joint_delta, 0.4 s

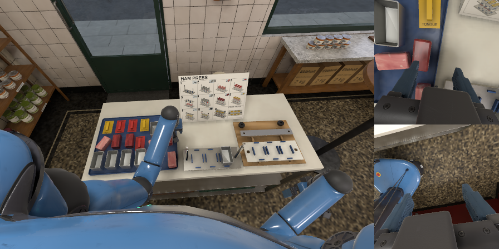R joints 44 -3 113 0 -110 -58, 317 -444 982, 0 0 -100, 23 -97 0, 94. L joints -8 9 98 -4 -96 21, 529 171 981, 20 4 -98, 24 -97 1, 65. Torso joints 831. Base. Camera 99 13 1744, 54 10 -84, 19 -98 0

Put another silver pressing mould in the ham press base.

L628520428522560378500
